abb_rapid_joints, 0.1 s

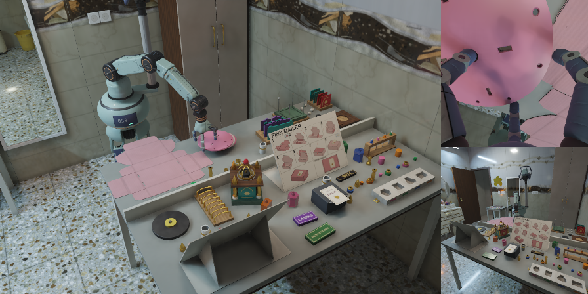R joints -38 60 62 0 52 117, 496 420 58, -2 6 -100, 19 -98 -6, 115, tips 0 -66 147, 57 33 147, -57 33 147. Torso joints 308. Base. Camera 2322 77 1271, -81 19 -56, 26 97 -4
MoveAbsJ [-38.1,60.1,62.3,0.2,52.0,116.9], vmax, fine, tool0;
g_MoveTo 115.2;
Set_thumb [0.0,-66.0,146.8];
Set_index [56.8,32.8,146.8];
Set_middle [-56.5,32.5,146.9];
Set_torso [308.1];
Set_base [0.0,0.0,0.0];

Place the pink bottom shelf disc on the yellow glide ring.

MoveAbsJ [-38.1,60.4,62.2,0.1,51.8,116.9], vmax, fine, tool0;
g_MoveTo 115.7;
Set_thumb [0.0,-66.5,146.6];
Set_index [57.6,33.4,146.5];
Set_middle [-56.9,32.7,146.9];
